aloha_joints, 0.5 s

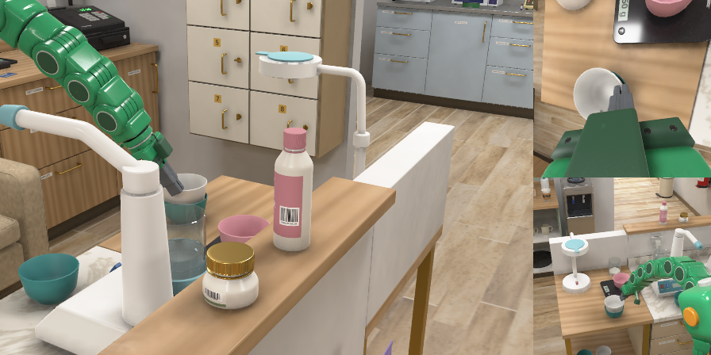R joints -17 10 7 24 8 9 -15, 753 202 102, 42 31 -85, 30 -93 -19, 2. Camera 1594 -903 663, -45 82 -36, 87 49 1
[-0.290, 0.179, 0.116, 0.413, 0.144, 0.151, -0.258, 0.02]

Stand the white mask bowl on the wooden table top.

[-0.344, 0.180, 0.033, 0.373, 0.212, 0.199, -0.112, 0.00]
